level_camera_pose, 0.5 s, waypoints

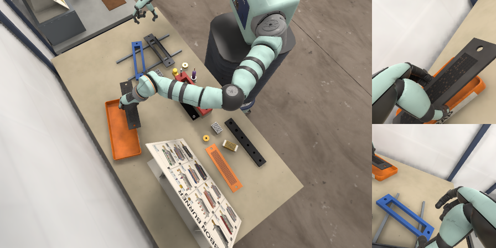R -159 748 722, 8 95 -32, -97 0 -25, 38, tips 13 5 96, 13 73 97, 5 36 62. L -220 851 367, -8 100 2, 96 7 28, 31, tips 13 -17 104, 18 -62 105, 4 -59 104. Base. Camera 940, 2 95 32, 100 -2 0
R460687430508595468403500475038t500500500i500500500m500500500 L445713342492600502596507528031t500500500i500500500m500500500 B500500500

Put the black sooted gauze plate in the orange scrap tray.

L435723322491600501596508528016t502486497i499513497m500502500
